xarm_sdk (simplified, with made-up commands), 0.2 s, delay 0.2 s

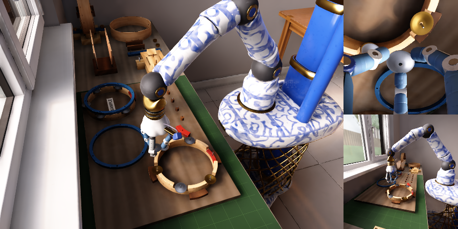R 539 145 107, 0 -1 -100, 100 3 0, 33, tips 0 -25 147, 20 12 147, -22 12 146. Base. Camera 667 697 758, -23 -71 -67, -95 30 1
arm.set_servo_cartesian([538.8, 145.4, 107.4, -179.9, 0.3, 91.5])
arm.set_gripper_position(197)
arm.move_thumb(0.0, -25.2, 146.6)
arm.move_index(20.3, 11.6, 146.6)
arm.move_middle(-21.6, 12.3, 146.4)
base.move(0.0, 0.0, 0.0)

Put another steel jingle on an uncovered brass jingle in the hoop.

arm.set_servo_cartesian([549.6, 192.1, 107.7, -180.2, 0.0, 91.5])
arm.set_gripper_position(110)
arm.move_thumb(0.0, -23.2, 146.5)
arm.move_index(16.7, 9.9, 145.2)
arm.move_middle(-17.9, 9.8, 145.1)
base.move(0.0, 0.1, 0.0)
